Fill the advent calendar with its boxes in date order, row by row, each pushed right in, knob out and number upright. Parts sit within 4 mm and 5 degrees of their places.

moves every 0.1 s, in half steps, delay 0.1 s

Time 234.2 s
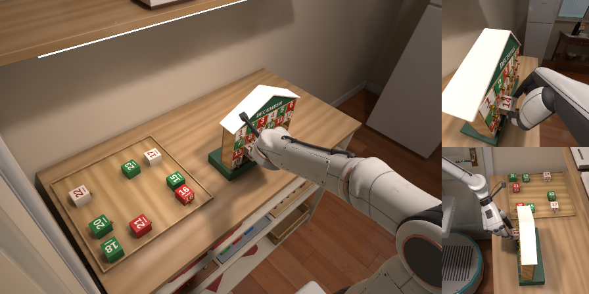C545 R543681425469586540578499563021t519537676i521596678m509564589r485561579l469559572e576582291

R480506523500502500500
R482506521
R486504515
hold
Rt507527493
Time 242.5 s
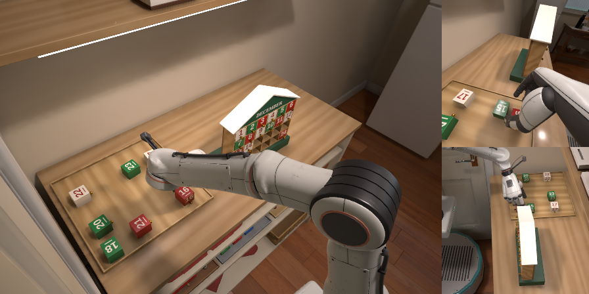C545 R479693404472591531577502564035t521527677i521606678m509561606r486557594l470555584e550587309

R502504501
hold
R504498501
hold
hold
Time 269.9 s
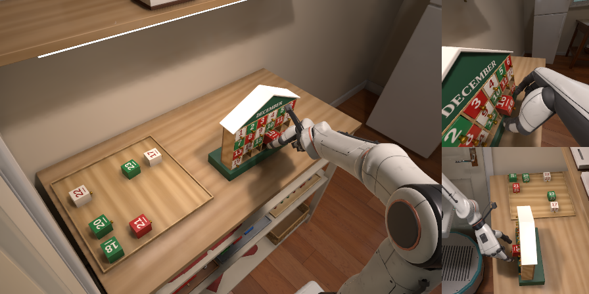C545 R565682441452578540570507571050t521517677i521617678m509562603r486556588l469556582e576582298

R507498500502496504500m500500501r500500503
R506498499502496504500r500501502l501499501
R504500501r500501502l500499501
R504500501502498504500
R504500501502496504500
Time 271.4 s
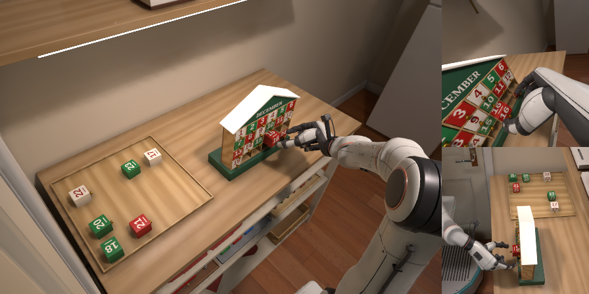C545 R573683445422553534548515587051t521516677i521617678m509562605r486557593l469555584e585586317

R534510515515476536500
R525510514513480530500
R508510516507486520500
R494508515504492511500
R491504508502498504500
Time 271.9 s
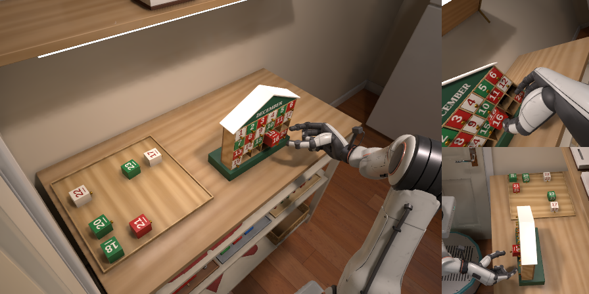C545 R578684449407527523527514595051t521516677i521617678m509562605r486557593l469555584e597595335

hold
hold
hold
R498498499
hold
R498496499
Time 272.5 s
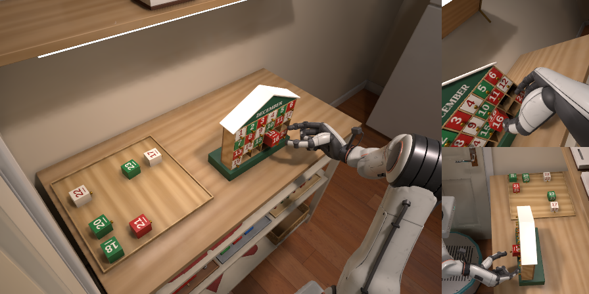C545 R577684450406526523527514595051t521516677i521617678m509562605r486557593l469555584e597596335

hold
hold
hold
R485506514502502501500
R474512525500504503500
R477514520495502504500
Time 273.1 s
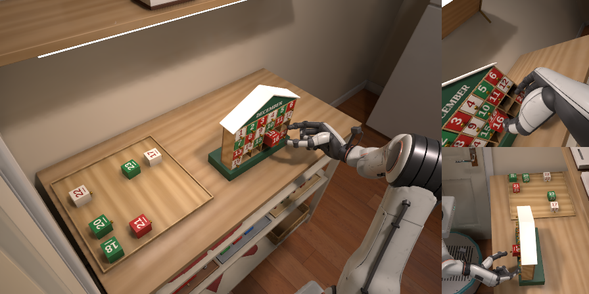C545 R575685452406526524528514595051t521516677i521617678m509562605r486557593l469555584e596597337

R492510507490500503500
R497512500486500505500
R494514501485502504500
R488514503487512500500i498504499
R479512504488524499500
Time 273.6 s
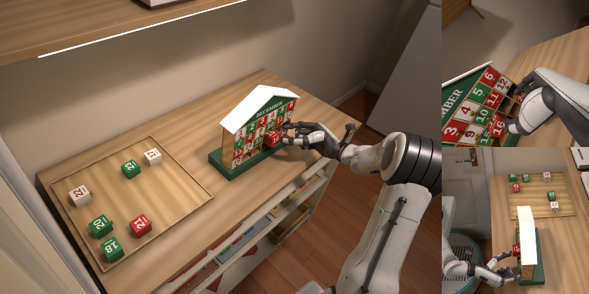C545 R574687454406524525530523593049t521516677i524612678m509562605r486557593l469555584e595596337

R478512503490528497500i496509499
R479510504491528496500i495510500
R478510506489532494500t503505500i494512500
R476510505489534494500t505507500i494514500
R474512505489534494500t507509501i494517500
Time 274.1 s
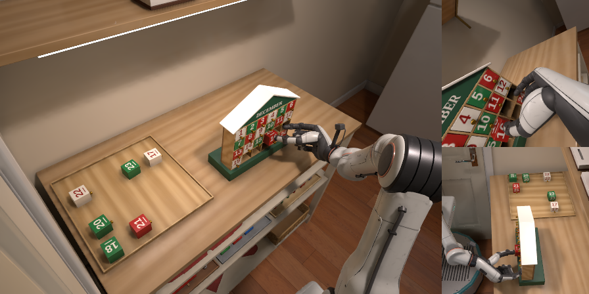C545 R571686456415527546552526581052t516511676i523609677m509562605r486557593l469555584e587590329

R475512506489532494500t509508501i494518500
R478514506491526496500t511508501i494520500
R482514507491518498500t512507501i494521500
R487516508t513506501i494522499
R491516508t514505501i493522498
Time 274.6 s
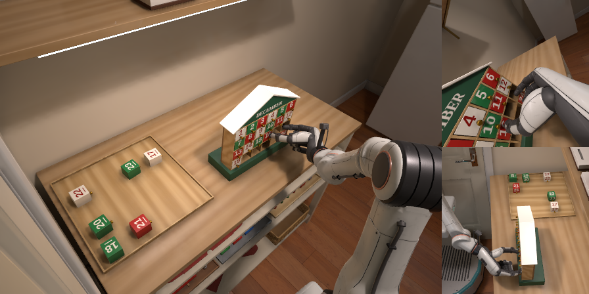C545 R569686456426531559567525570047t515517676i522611678m509562605r486557593l469555584e582587323

R493512502500496497500t515504501i492522498
R496506492508486496500t516503501i492523498
R505500486508488496500t512501500i493522498
R512496484508494496500t502499500i495514498
R510496487504498498500t493496500i497508499
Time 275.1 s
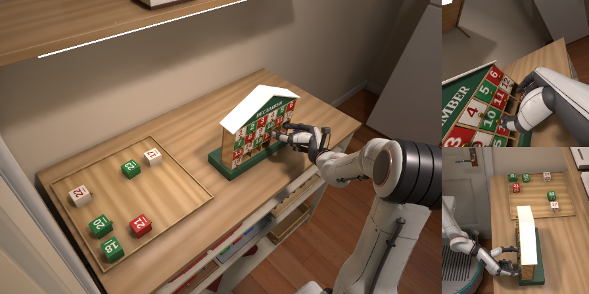C545 R569685454422530555561517578053t531520677i517630677m509562605r486557593l469555584e584588324

R505498494500500500500t491496500i500502500
Ri501498500
Rt497499500i502495501
Ri503490501
Ri503489501
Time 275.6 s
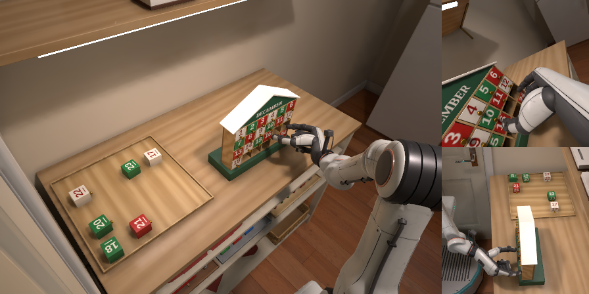C545 R570685453422530555560516578057t522516677i518628678m509562605r486557593l469555584e584588324

R501500498i502492500
Ri502496500
Ri501498500
R500500497
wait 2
R511494486t500504500i500495500
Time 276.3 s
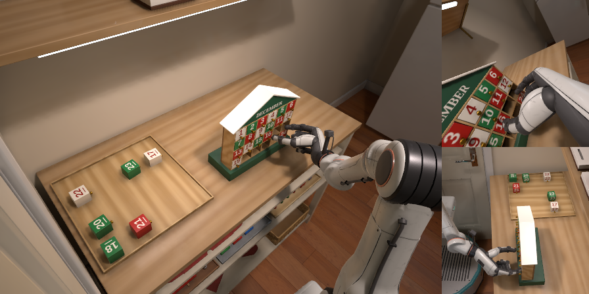C545 R570685453422530555560516578051t522516677i521617678m509562605r486557593l469555584e584588324

R519490472500498497500t500510500i500489500
R510488457495488486500t500511500i500488500
R488492443492478474500t500509500i500495500
R460494423491468466500t500503500i500496500
R433496405488462463500t500499500i500498500
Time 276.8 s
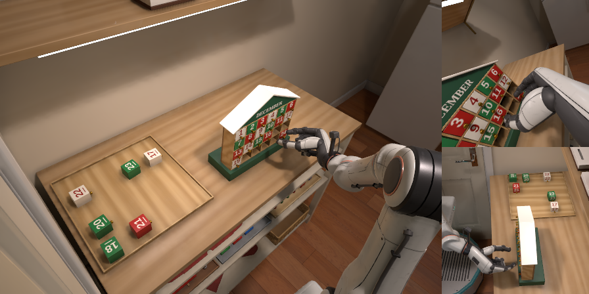C545 R570684441421542545554511584034t522528677i521606678m509562605r486557593l469555584e582584311

R417498401489458464500t500506499i501490499m500500499r500501499l501500499
R411500401490458467500t500502500i500499500m500500501r500500501l501500501
R406502405490458470500
R402502407493456472500l500500501
R398502409496456472500
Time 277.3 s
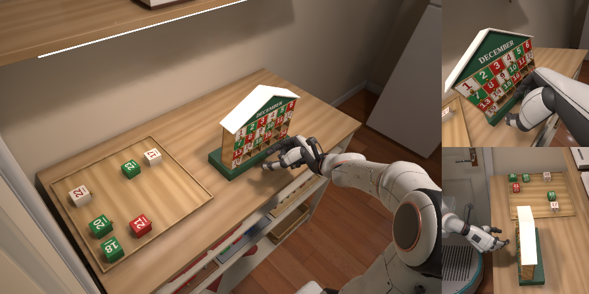C545 R547685414428569512523508597030t522530677i522602678m509562606r486557594l470555585e575582288

R395502414496458475500
R386500422500458477500
R378500429504460478500
R370500437508460479500
R370498450510462483500
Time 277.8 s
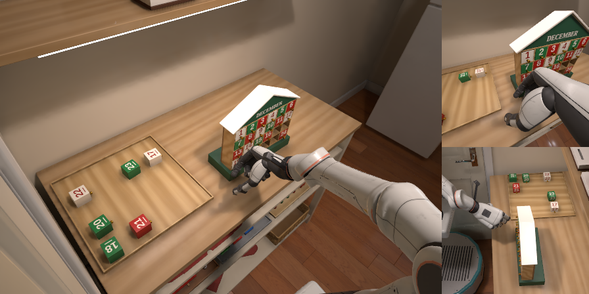C545 R518687392447584489488505599030t522530677i522603678m509562606r486557594l470555585e580583278

R370498473512466484500
R372498497515468486500
R378496533515470486500
R388498566512474487500
R401498593511480488500
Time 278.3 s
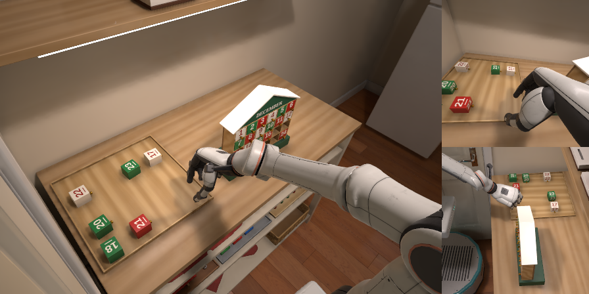C545 R486687393467593487459498591030t522530677i522603678m509562606r486557594l470555585e572582298

R409500605512482491500
R417502611512484491500
R422504614512486491500
R429508612512488491500
R433510607513488490500
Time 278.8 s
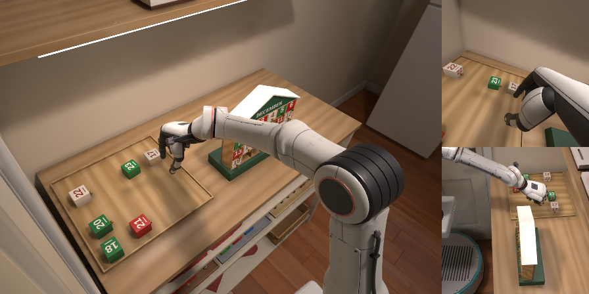C545 R465689422481598490444497583030t522530677i522603678m509562606r486557594l470555585e553592326

R445516591510488490500
R457518568509490492500
R473518542506494492500
R487514518503496492500
R496508505
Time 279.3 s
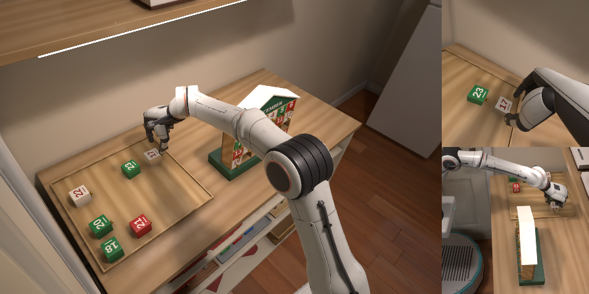C545 R454694441492600494436500577030t522530677i522603678m509562606r486557594l470555585e542604341

hold
hold
hold
R501498498500500500500
R501500498
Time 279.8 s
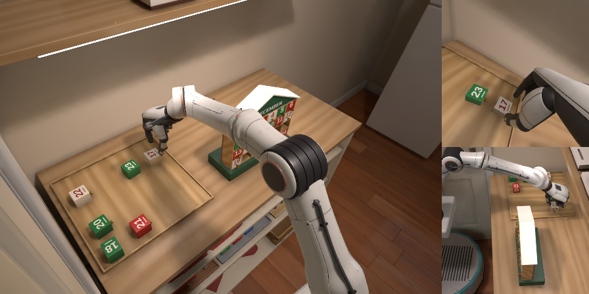C545 R454695441493600495436500577030t522530677i522603678m509562606r486557594l470555585e542605341

R500510497
R501520496
R501528496
R501530498
R501528498
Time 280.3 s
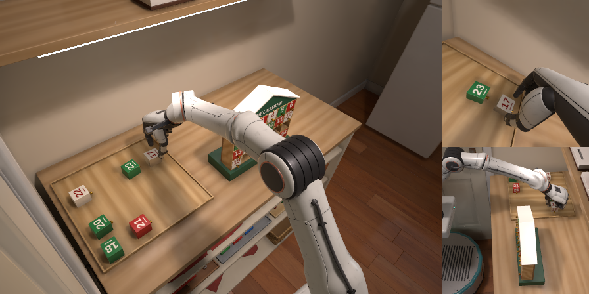C545 R453701441493600494436500577030t522530677i522603678m509562606r486557594l470555585e541606342

R501520498
R502510497
R503502500
hold
hold
hold
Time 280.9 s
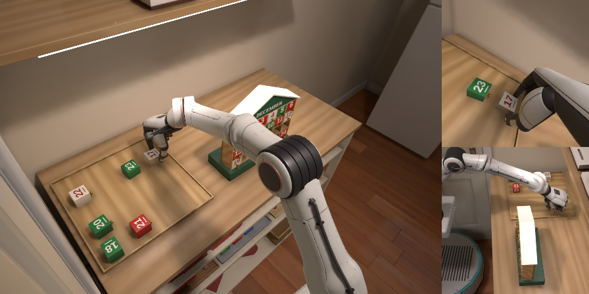C545 R453704441493600494436500577030t522530677i522603678m509562606r486557594l470555585e540606342

hold
hold
R503496500
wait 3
Rt500505500i500497500
Rt500507500i500495500
Rt500507500i500495500
Rt499506500i499495500
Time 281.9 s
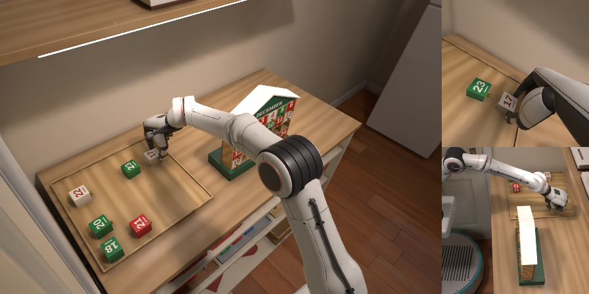C545 R454704441493600494436500577023t522536677i522599678m509562606r486557594l470555585e540606342

Rt500504499i500495499m500500499r500500499
Rt501514496i502486496m500500496r500501497l500501497
Rt502523493i503477493m500499495r500500496l501500496
Rt502526492i503475493m500500495r500500496l501501496
R503496500m500500495r499500496l501501496
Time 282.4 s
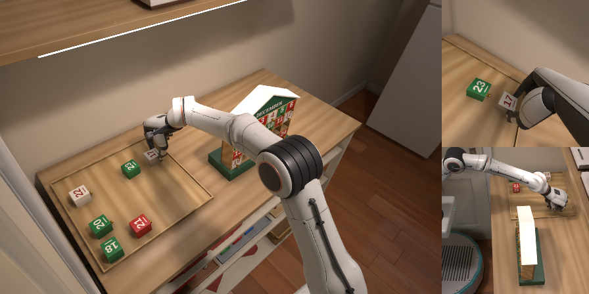C545 R454704441493600494436500577019t522538676i521597678m509561601r486557590l470556581e540606342

R503482500m500500495r499500496l501501496
R498468499500502500500m500500496r500501496
R478462506500504500500i504475493m500500496r500501496l500501497
R458470513500506500500m500500496r500501496l500501497
R444476518500508500500m500500496r500501496l500501497
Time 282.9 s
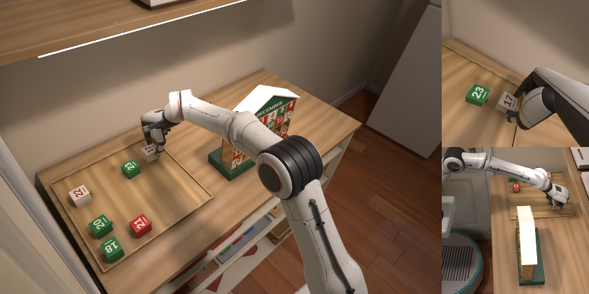C545 R449697443493600495438500579019t522538676i522597678m509562593r486558584l470558576e538608343

R446486515502510501500
R466508509m500502498r499502498l500501498
R488530503500504500500
R500538500
R500532500m500501499r500502498
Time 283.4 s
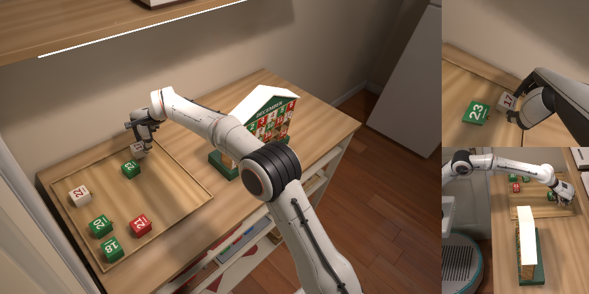C545 R441701445493600494442501582020t522539676i522597678m509563590r486560581l469559573e532615346

R503518500
hold
hold
hold
Rt502519495i502481495
Rt501506499i501493499
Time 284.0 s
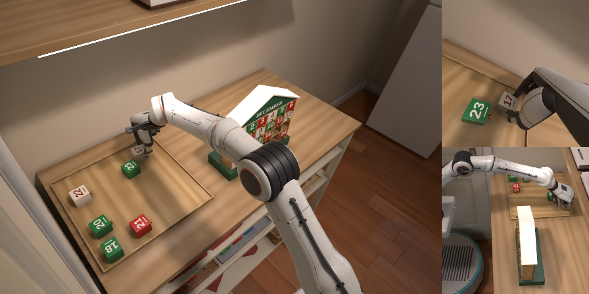C545 R441704445493600495442500582020t522538676i522597678m509564589r486561579l469559572e532615346

Rt500499500i500501500
R501498498t500499500i500501500
Rt500499500i500502500
Rt500498500i500502500
Rt500496500i500504500
Ri500502500
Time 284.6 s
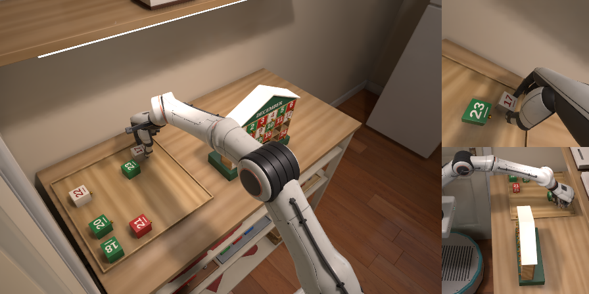C545 R441704445493600495442500582026t522535676i522601678m509564589r486561579l469559572e532615346

Rt500496500m500498507r500498506l501497504
Rm500497510r500498505l501497508
Rt500498500m500498511r500497509l501497507
R503498500496500505500i499500500m499500508r500500505l500500502
R504498501493498510500m499501506r500501505l500500502
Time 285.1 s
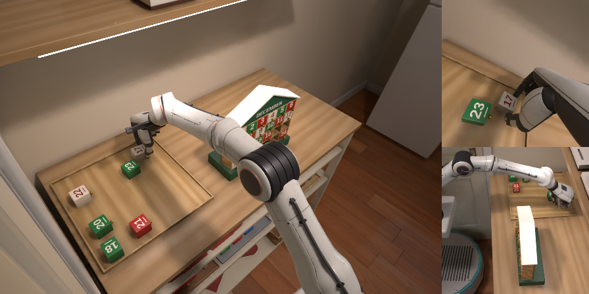C545 R441704445493600494442500582030t521531676i522603678m509561600r486558588l469555580e533615346

R508500503487498518500r500500503l501500502
R509500504481498526500r500500503
R512500507481498528500m500500501r500499502l501500503
R510500507482500527500r500499502
R506500505484500521500l500500502
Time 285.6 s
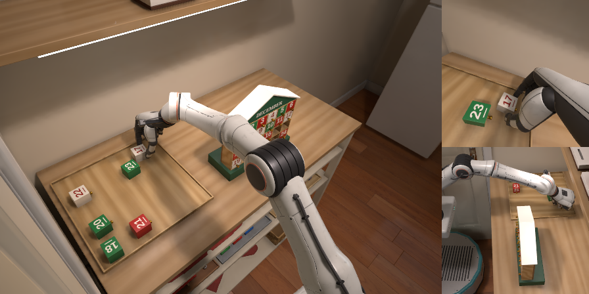C545 R441704446474595481441500581030t521530676i521603678m509562605r486558592l470555583e537616351

R506500502489500514500
R503498500494500508500
hold
R501498498
hold
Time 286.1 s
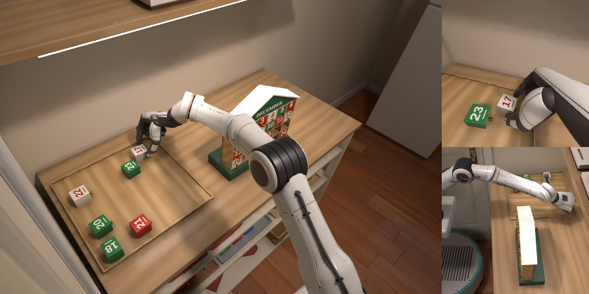C545 R441704446466591475441500581030t521530676i521603678m509561605r486557593l470555584e539618353

Rt500502500i500497500
Rt500504500i500495500
Rt500504500i500495500
Rt500504500i500494500
Rt500503500i500494500
Rt500499500i500498500
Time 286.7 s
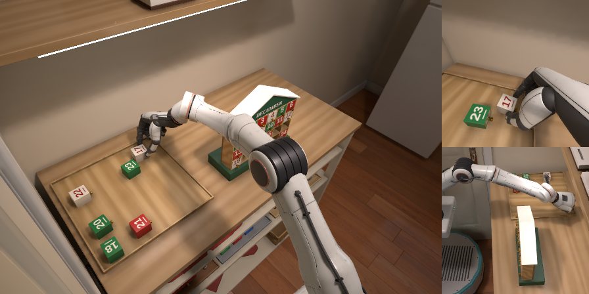C545 R441704446466591475441500581023t522535677i522597679m509561605r486557593l470555584e539618353

Rt501508499i501491498m500500499r500500499l500500499
Rt501518496i502482495m500500496r500500496l501500496
R501496498t502526493i503475492m500500495l501501496
R501480498m500500495r500500496l501501496
R501462498t502526493i503475493m500500495r500500496l501501496
R505446496503504500500m500500496r499500496
